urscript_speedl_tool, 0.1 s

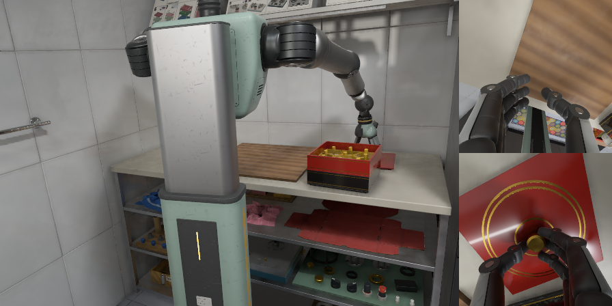R 588 462 1465, 9 100 0, 68 -6 -73, 23, tips 0 -20 144, 23 14 147, 0 21 146, -23 10 145. L -53 299 1568, 0 100 1, 99 0 -15, 19, tips 0 19 145, 23 -18 146, 0 -18 146, -23 -18 147. Base. Camera 495, -2 27 96, 100 7 0

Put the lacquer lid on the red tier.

speedl(in_tool([0.010, 0.010, -0.091, 0.00, 0.00, 0.00]), a=5) # right
rq_move(237) # right
set_thumb([0.000, 0.000, 0.000]) # right
set_index([0.000, 0.000, 0.000]) # right
set_middle([0.000, -0.012, -0.003]) # right
set_ring([0.000, 0.000, 0.000]) # right
speedl(in_tool([0.000, 0.000, 0.000, 0.00, 0.00, 0.00]), a=5) # left
rq_move(217) # left
set_thumb([0.000, 0.000, 0.000]) # left
set_index([0.000, 0.000, 0.000]) # left
set_middle([0.000, 0.000, 0.000]) # left
set_ring([0.000, 0.000, 0.000]) # left
set_base([0.000, 0.000, 0.00])
